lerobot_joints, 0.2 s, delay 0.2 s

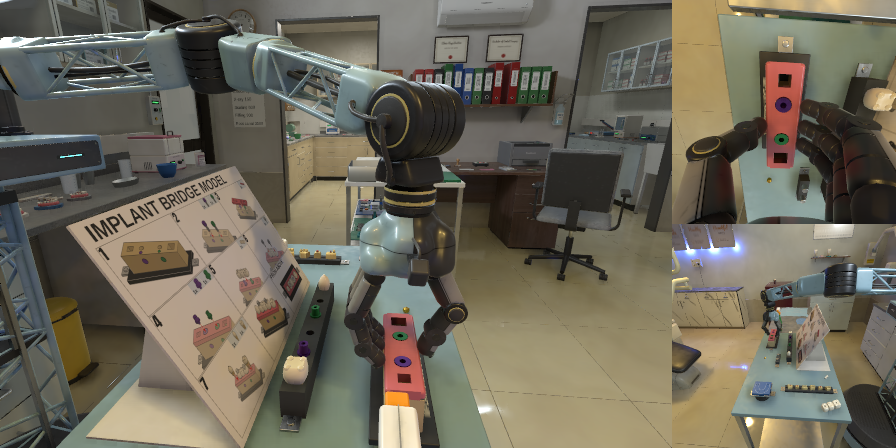R joints -26 84 -70 67 75 75 135, 900 -63 940, -2 0 -100, -99 -13 2, 41, tips 0 -35 176, 30 29 178, 0 29 178, -30 29 178. Torso joints 650. Camera 917 -481 1224, -23 93 -29, 97 23 -1
{"j1.pos": -25.6, "j2.pos": 83.6, "j3.pos": -69.9, "j4.pos": 66.7, "j5.pos": 75.1, "j6.pos": 75.1, "j7.pos": 135.0, "grip.pos": 27, "thumb_x.pos": 0.0, "thumb_y.pos": -34.9, "thumb_z.pos": 175.6, "index_x.pos": 30.3, "index_y.pos": 29.2, "index_z.pos": 178.0, "middle_x.pos": 0.0, "middle_y.pos": 29.1, "middle_z.pos": 177.9, "ring_x.pos": -30.3, "ring_y.pos": 29.1, "ring_z.pos": 178.0, "t1.pos": 650.1}

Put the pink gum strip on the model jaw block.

{"j1.pos": -25.6, "j2.pos": 83.6, "j3.pos": -69.8, "j4.pos": 66.6, "j5.pos": 75.0, "j6.pos": 75.2, "j7.pos": 135.1, "grip.pos": 33, "thumb_x.pos": 0.0, "thumb_y.pos": -40.6, "thumb_z.pos": 175.6, "index_x.pos": 30.3, "index_y.pos": 35.5, "index_z.pos": 178.1, "middle_x.pos": 0.0, "middle_y.pos": 35.4, "middle_z.pos": 178.0, "ring_x.pos": -30.3, "ring_y.pos": 35.3, "ring_z.pos": 178.2, "t1.pos": 650.0}
